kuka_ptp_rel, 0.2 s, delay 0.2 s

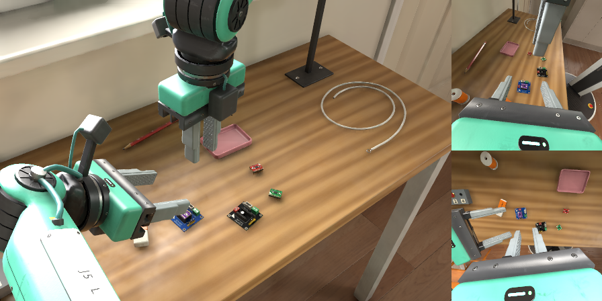R joints 105 38 -111 109 96 -73 -78, 550 -151 148, 2 3 -100, -56 -83 -4, 25. L joints 63 8 -67 60 -65 84 -85, 597 -107 92, -51 -67 -53, -79 61 -1, 64. Torso joints 577. Camera 470 288 565, 8 -72 -69, -99 -14 4

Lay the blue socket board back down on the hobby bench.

END
